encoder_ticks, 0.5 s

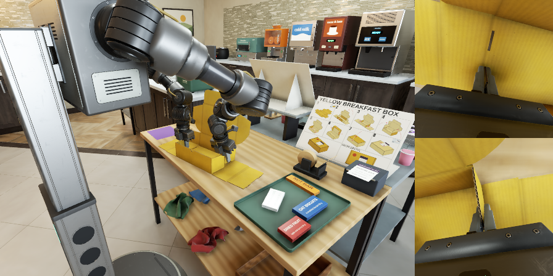R joints 61 16 -101 82 -53 -42 -40, 527 -108 813, 35 2 -94, 10 -100 2, 4. L joints 70 14 -120 83 -52 -20 -18, 468 135 796, 8 0 -100, 4 -100 0, 2. Torso joints 876. Base. Camera -181 -748 1349, 61 68 -41, 73 -68 -2
2737,2231,898,2977,1448,1570,1590,4,2841,2204,687,2994,1456,1825,1839,2,876,0,0,2048

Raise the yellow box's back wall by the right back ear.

2721,2213,894,2910,1469,1630,1546,5,2826,2199,680,2979,1471,1802,1842,0,875,0,0,2048
